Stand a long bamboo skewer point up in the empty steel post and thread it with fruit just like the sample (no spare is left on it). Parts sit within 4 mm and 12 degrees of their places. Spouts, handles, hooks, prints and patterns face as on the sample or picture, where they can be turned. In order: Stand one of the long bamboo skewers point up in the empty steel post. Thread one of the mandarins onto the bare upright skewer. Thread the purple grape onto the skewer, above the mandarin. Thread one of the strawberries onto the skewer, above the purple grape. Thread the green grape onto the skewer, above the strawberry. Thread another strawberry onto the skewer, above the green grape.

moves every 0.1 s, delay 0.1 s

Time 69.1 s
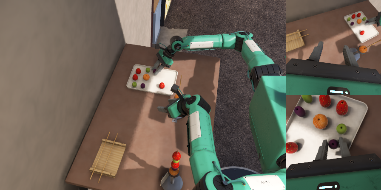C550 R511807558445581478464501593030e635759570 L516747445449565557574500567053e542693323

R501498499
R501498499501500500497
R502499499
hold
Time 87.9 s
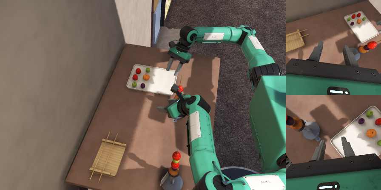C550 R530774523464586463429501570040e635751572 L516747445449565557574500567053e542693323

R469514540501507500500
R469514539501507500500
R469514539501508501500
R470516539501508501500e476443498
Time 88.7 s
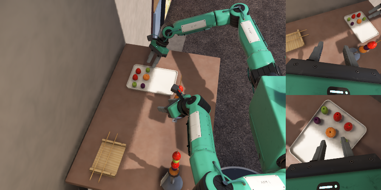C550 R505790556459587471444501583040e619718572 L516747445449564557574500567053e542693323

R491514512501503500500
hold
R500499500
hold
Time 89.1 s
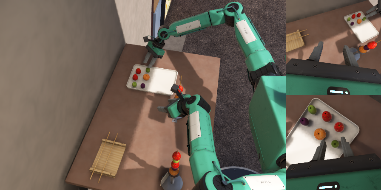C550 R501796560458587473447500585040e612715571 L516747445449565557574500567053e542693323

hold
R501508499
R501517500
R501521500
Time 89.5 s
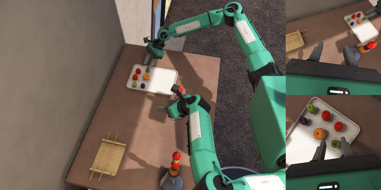C550 R501798560458587474447500585040e612716570 L516747445449564557574500567053e542693323

R501519499
R502515499
R502509499
R501504499
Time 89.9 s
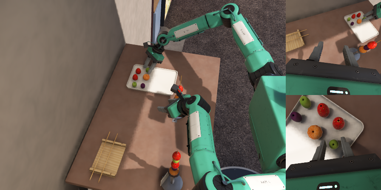C550 R501806561458587474447500585040e608717570 L516747445449565557574500567053e542693323

R501500499
hold
R502499499500500500497
R501499499500500500496
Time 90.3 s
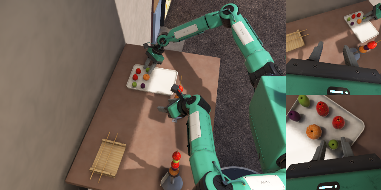C550 R501807561458587474447500585040e608717570 L516747445449565557574500567053e542693323

R501498499
R501498499501500501497
hold
R502498499500500500497
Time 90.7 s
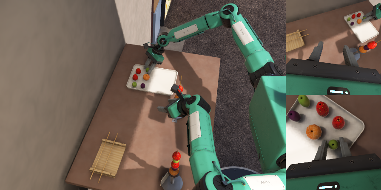C550 R501807561457587474447499585033e608717570 L516747445449565557574500567053e542693323

hold
R501498499500500500497
hold
R501499499500500500497
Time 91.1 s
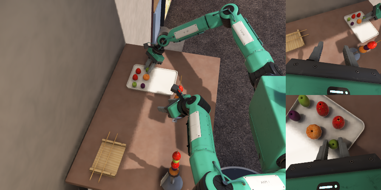C550 R501807561458587474447500585027e608717570 L516747445449565557574500567053e542693323

hold
hold
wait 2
R502488499
R502476498
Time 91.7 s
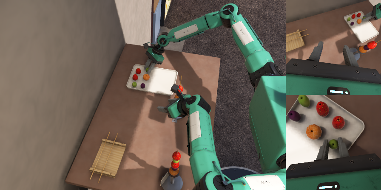C550 R501807561458587474447500585025e608717570 L516747445449565557574500567053e542693323

R504462494500498500500
R508456490500496500500
R513452483500495500500e523503505
R519455476500494500500e525510506
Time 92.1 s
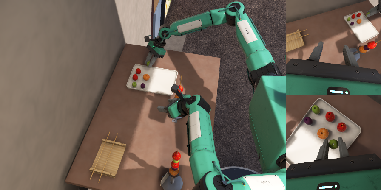C550 R503791558458587472444500583025e614715571 L516747445449564557574500567053e542693323

R522457472500494500500
R523459470500494500500
R524460469500494500500
R524460469500494500500
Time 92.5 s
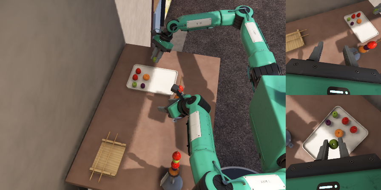C550 R511773546461587469437499578025e625722573 L516747445449565557574500567053e542693323

R524461469500494499500
R524460469500493499500
R525459468499493500500
R524460468499494500500
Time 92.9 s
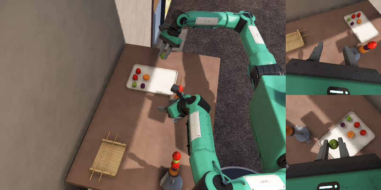C550 R521756534464587466431499572025e629730574 L516747445449565557574500567053e542693323

R524462467500494499500
R524463465500493499500
R524468461499493500500
R523474458499494500500
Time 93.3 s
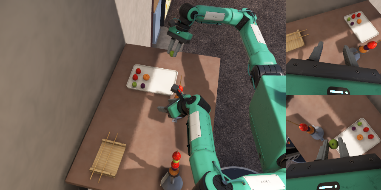C550 R531741519467587463424499565025e629726574 L516747445449565557574500567053e542693323

R522481456500494500500
R519487456500494500500
R515493463499496500500e497479496
R511497472499497500500e496487497
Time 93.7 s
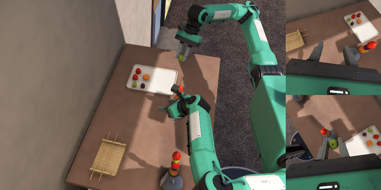C550 R539734501470587460419499559025e629716573 L516747445449565557574500567053e542693323

R506499485
R502499495
hold
hold
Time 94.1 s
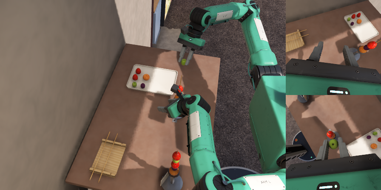C550 R541734496471587459418500557025e628712572 L516747445449565557574500567053e542693323

R499499488500500500497
R497500478
R496501471
R495502471
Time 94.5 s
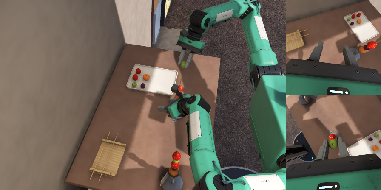C550 R540734491471587459418500557025e627707570 L516747445449565557574500567053e542693323

R497504480
R500507492
R501508499
R501508500
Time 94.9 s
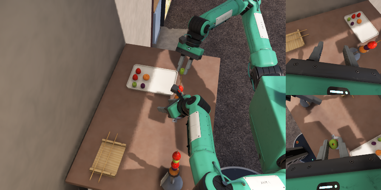C550 R538737484471587459418500557025e624698567 L516747445449565557574500567053e542693323

R501508498
R501510498
R501514499
R502519499
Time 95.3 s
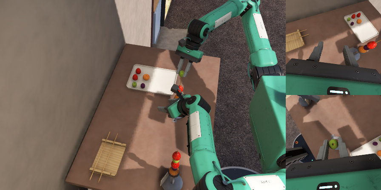C550 R538741484471586459418500557025e624699568 L516747445449564557574500567053e542693323

R502522499
R501523499
R501523499
R501521499
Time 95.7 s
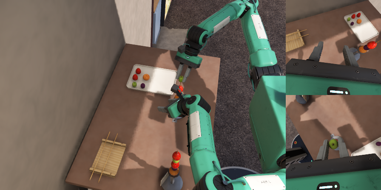C550 R538750484471586459418500557025e623703569 L516747445449565557574500567053e542693323

R501520499
R501518499
R502514499e496506501
R502510499
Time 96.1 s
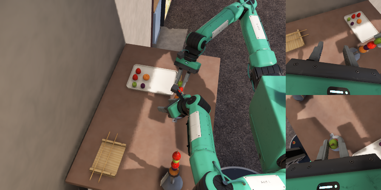C550 R538757484471586459418500557025e622705570 L516747445449565557574500567053e542693323

R501506500
hold
R501503499
hold
R501502499501500499519
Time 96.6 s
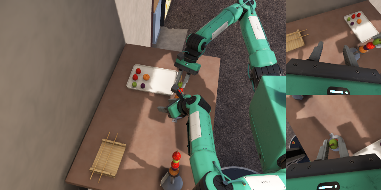C550 R538759484471586459418500557025e622707570 L516747445449564557574500567053e542693323

hold
R501501499
hold
R503498501
